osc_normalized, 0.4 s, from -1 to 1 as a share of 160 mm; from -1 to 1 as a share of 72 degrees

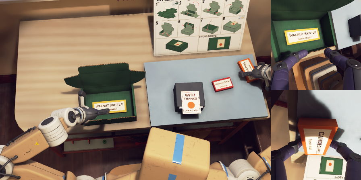R 531 -475 37, 49 12 -87, -24 97 0, 52, tips 0 -34 145, 0 35 146. L 359 206 165, 33 -47 -82, -18 -88 43, 35, tips 0 26 146, 0 -25 146. Base. Camera -51 120 1389, 37 -4 -93, -10 -99 1

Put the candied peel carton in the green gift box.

[-0.032, 0.147, 0.317, -0.022, 0.032, 0.162, 0.43, 0.000, 0.032, -0.006, 0.000, -0.057, -0.011, -0.001, -0.004, 0.001, 0.000, 0.000, 0.000, 0.45, 0.000, 0.000, 0.000, 0.000, 0.000, 0.000, 0.000, 0.000, 0.000]
